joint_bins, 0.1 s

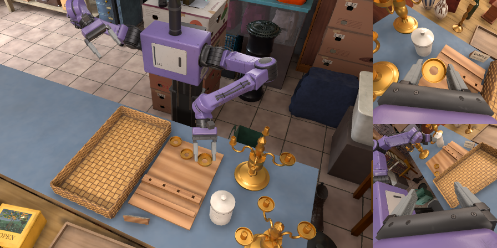R joints 142 68 80 110 120 88 -34, 399 -152 434, 16 74 -66, 88 -41 -24, 94. L joints 133 65 47 109 40 77 54, 606 388 193, 64 31 -71, 44 -90 0, 59. Torso joints 831. Base. Camera 1272 596 1101, -64 -28 -72, -40 92 1

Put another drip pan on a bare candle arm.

128 128 128 128 128 128 128 255 134 133 127 123 129 133 121 134 128 128 128 128
